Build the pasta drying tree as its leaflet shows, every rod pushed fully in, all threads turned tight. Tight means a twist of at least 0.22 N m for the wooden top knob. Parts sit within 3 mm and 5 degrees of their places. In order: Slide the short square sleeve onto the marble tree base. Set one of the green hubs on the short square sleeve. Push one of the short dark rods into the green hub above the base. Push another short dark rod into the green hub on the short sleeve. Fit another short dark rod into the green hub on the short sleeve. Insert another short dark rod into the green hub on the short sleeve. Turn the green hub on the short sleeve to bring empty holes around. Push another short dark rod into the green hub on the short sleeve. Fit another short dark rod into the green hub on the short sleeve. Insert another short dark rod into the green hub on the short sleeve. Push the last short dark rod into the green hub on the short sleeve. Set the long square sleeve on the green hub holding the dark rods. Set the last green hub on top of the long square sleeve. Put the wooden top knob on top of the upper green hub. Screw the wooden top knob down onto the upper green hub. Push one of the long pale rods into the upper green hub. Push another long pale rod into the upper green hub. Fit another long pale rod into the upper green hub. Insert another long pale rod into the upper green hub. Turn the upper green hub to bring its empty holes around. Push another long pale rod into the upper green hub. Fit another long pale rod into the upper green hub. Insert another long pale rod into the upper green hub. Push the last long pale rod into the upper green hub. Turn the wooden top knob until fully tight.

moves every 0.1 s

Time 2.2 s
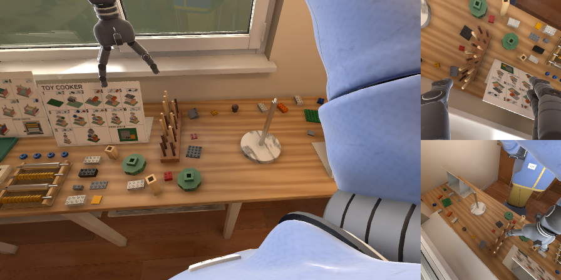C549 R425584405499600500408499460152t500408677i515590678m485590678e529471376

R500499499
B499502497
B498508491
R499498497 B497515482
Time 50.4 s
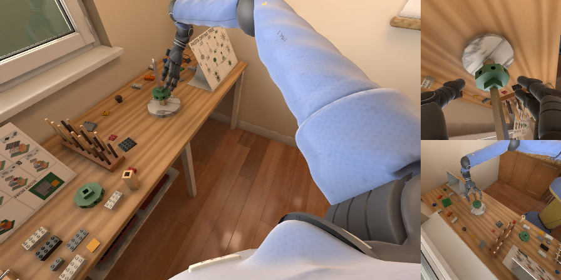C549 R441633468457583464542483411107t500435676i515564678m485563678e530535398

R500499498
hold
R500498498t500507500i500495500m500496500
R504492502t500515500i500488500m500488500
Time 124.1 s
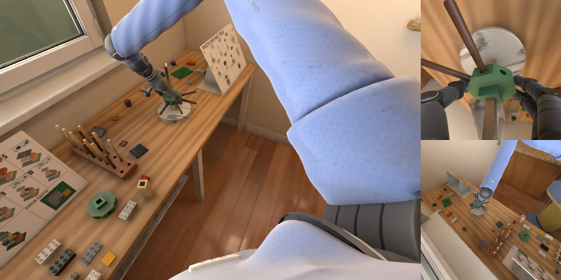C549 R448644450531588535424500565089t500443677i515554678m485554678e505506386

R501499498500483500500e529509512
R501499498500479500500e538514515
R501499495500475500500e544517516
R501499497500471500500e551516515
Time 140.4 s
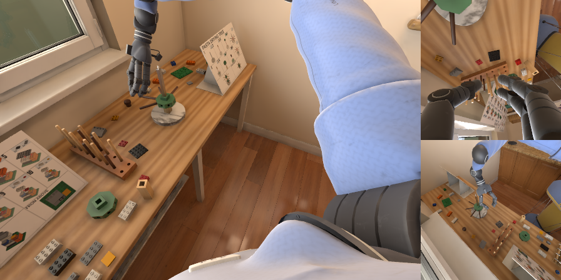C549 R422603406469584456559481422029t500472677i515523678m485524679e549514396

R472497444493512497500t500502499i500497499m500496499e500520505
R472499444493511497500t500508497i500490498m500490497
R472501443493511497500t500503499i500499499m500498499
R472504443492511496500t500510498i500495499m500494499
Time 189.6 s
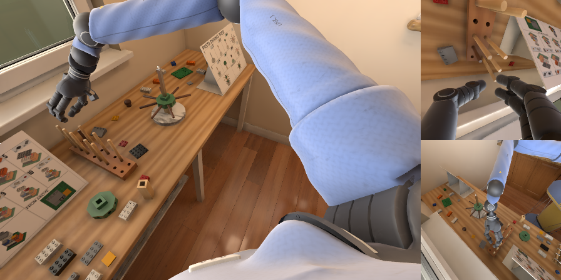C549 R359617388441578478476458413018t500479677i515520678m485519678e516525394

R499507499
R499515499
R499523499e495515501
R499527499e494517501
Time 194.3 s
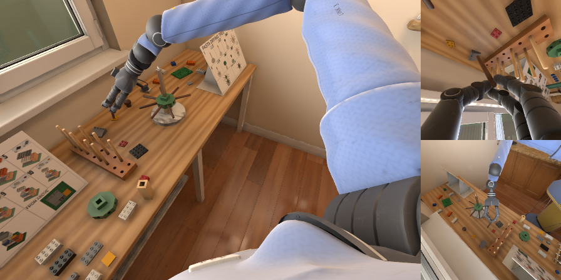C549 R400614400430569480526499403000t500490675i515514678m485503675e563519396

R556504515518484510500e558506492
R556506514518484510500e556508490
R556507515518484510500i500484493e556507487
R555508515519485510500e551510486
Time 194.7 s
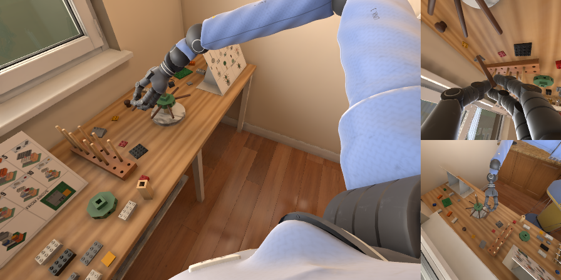C549 R425616407424563482545530416000t500490675i515514678m485503675e588521392

R555509515519485510500e553514484
R555511514519486510500e552527483
R554514514520486510500
R554514514520487510500e548528479
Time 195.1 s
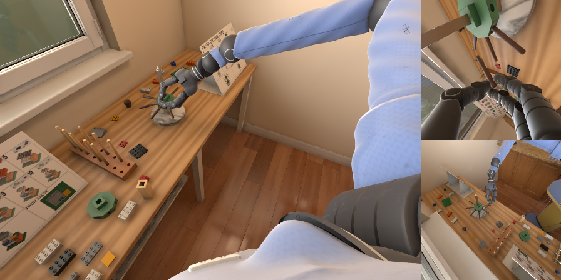C549 R446621413420557483553556437000t500490675i515514678m485503675e612529384

R553515514520488509500e544528478
R553517514520488509500e537521479
R552518514520488509500e532517480
R548519514520489509500e531524480
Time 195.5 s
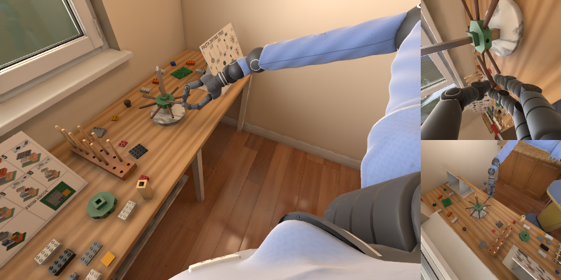C549 R473629421414549484552581473000t500490675i515514678m485503675e629538374

R542521512518491508500
R526522512514493506500
R508523512510495504500
R495520509505498502500
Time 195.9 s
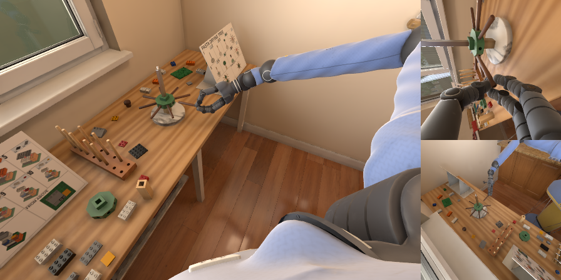C549 R485638426412545485546589495000t500490675i515514678m485503675e634545371

R491514505502500500500
R492506502501500500500
R495502500
R498500499
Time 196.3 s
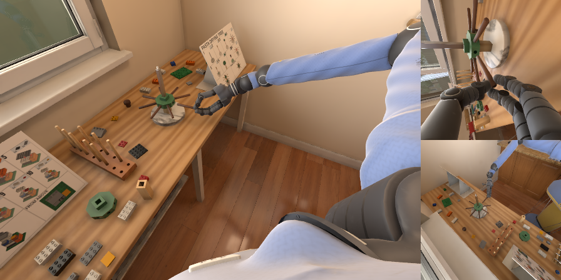C549 R482644429412544485545589499000t500490675i515514678m485503675e631548373

R499499499
hold
Rt500511496i500483493
R499498499
hold
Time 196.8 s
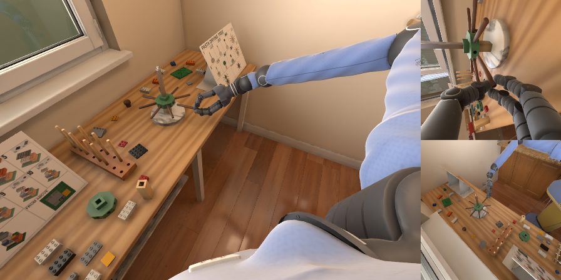C549 R482644429412544485545589499000t500490676i515514678m485503675e630548374

hold
hold
R494497500500501500500
R489497501500502500500
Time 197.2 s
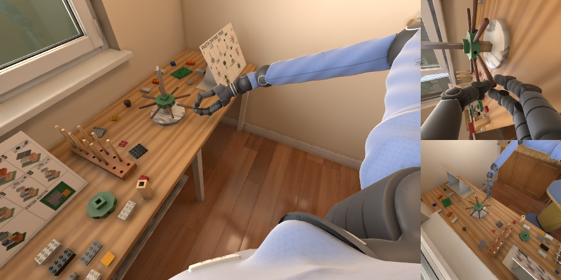C549 R481644429411544486545589498000t500490676i515514678m485503675e630548374

R490497500500502500500
R494498499
R498498499500501500500
hold
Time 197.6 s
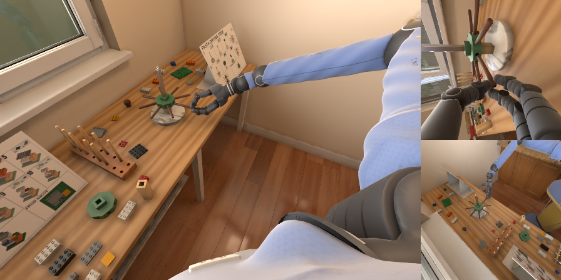C549 R478643429411544487545589497000t500490676i515514678m485503675e629548375

hold
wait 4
R499499499
R497499498501501501500
R496498498501501502500
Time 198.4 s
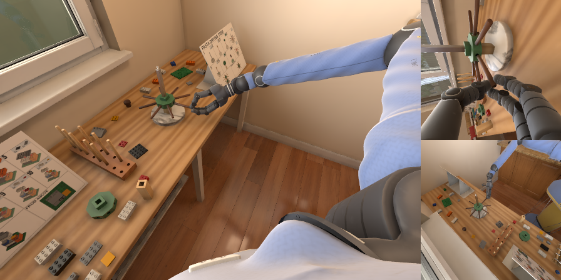C549 R478643430411544488545589497000t500490676i515514678m485503675e629549375

R496498499
R497499500
R497499500
R497498500
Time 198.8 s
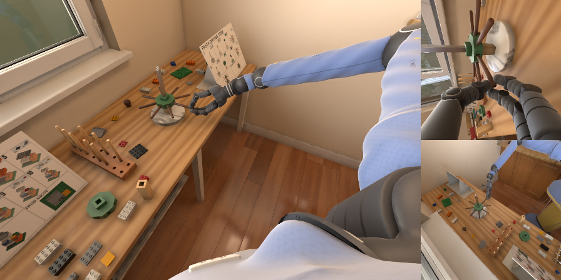C549 R476644430410543489543590497000t500490676i515514678m485503675e628549375

R497498500
R498498500
R498498500
R497498500
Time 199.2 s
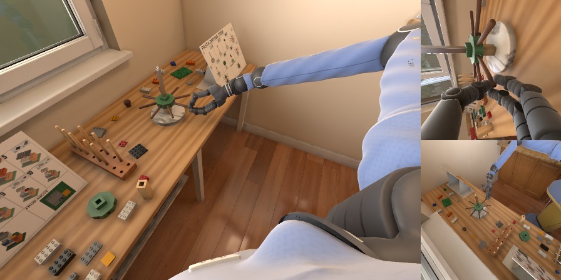C549 R475643430410543489543590497000t500490676i515514678m485503675e628549375

R495498500
R494498501
R495498501
R495498501
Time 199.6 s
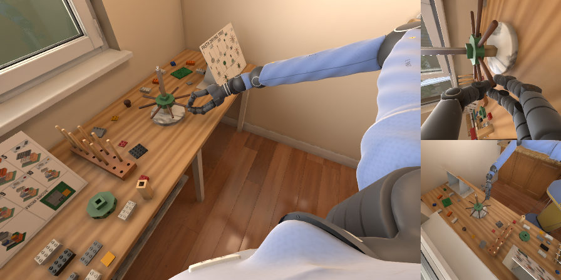C549 R474643431410543489543590497000t500490676i515514678m485503675e626550377

R495498500
R495499500
R495499501
R495498501e494500504
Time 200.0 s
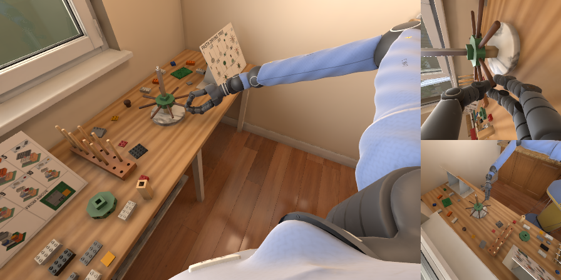C549 R472643431410543489543590497000t500490676i515514678m485503675e624550378

R495498501e493499505
R496498500
hold
R500498499
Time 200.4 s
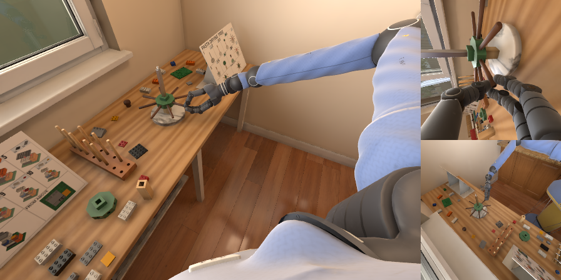C549 R470643432410543489543590497000t500490676i515514678m485503675e623549379

hold
hold
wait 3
Rt500506497i500490496m500498499
Rt500501500i500499500m500499500
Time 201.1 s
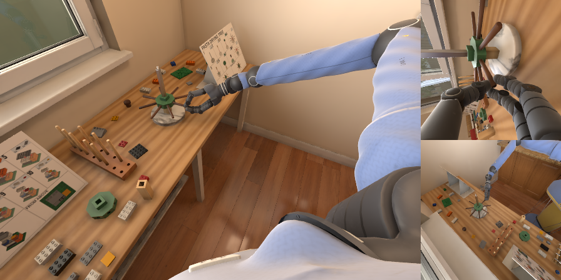C549 R470643432410543489543590497000t500490676i515514678m485503675e623549378

Rt500499500i500501500m500501500
Rt500497500i500502500m500503500
Rt500496500i500503499m500504500
Rt500492500i500506499m500510501
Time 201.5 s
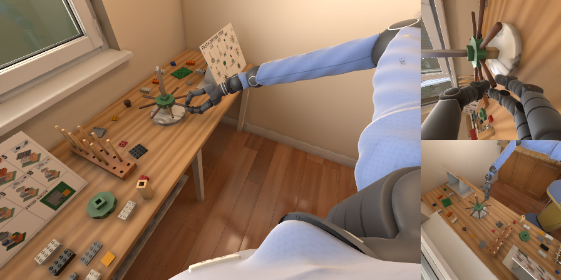C549 R470643432410543489543590497002t500487676i515517679m485505675e623549378

Rt500492500m500511502
Ri500502500m500510503
Ri500499500m500507502
hold
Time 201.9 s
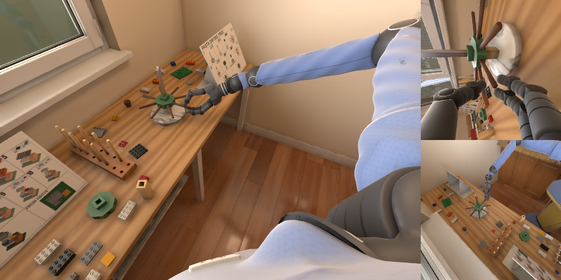C549 R470643432410543489543590497017t500479676i515521678m485517677e623549378

R501496498m500503501
R505493496
R510488495
R515483493
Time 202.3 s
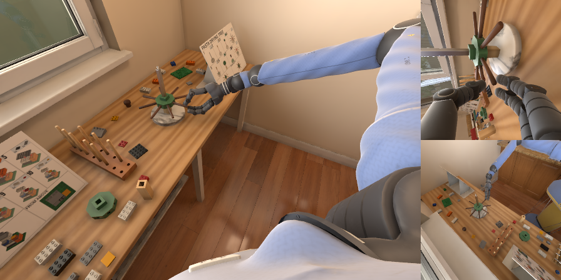C549 R473641431410543489543590497018t500479676i515520678m485519678e626548377

R517480492
R517479492
R513483493500500500500
R506491497
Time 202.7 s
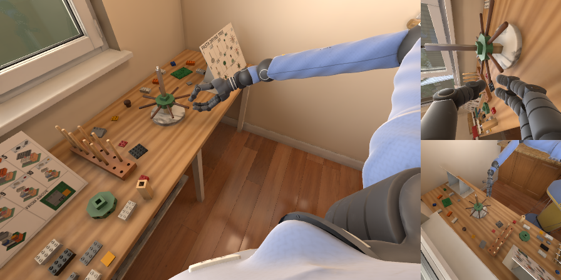C549 R480633428410543489543590497018t500479676i515520678m485519678e634545371

hold
R499499499
hold
hold
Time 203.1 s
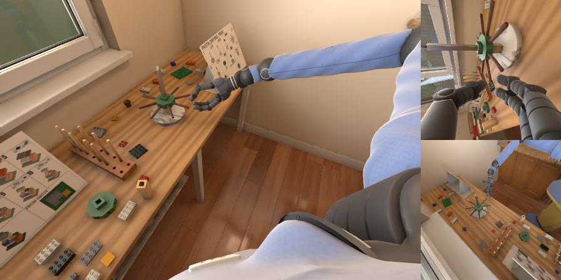C549 R480633428410543489543590497018t500479676i515520678m485519678e634545370

R505492497t500497500i500503500m500504500
R509487493500500499500t500488500i500512500m500512500
R504486482499499495500t500484500i500516500m500517500
R493487471498497491500
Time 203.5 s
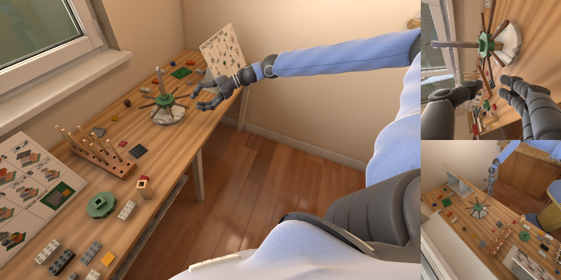C549 R483630426411544489544590497032t500472677i515526678m485526678e637543368

R481489460496496486500e486477509
R474491452495495483500e478470515
R471492448496495481500e470468519
R471492448496495480500e463467522
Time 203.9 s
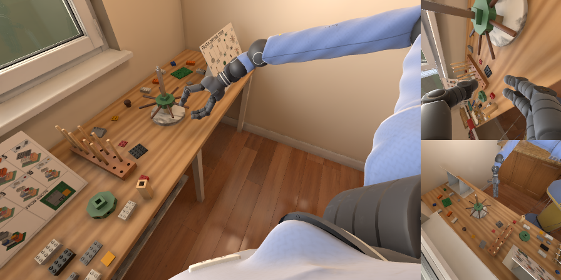C549 R474626408422560481562578495051t500462676i515536678m485537678e629531373

R471491447496495480500e454465524
R470492447496495480500e446465525
R470492448496496480500e439464524
R470492448496496480500e433468523
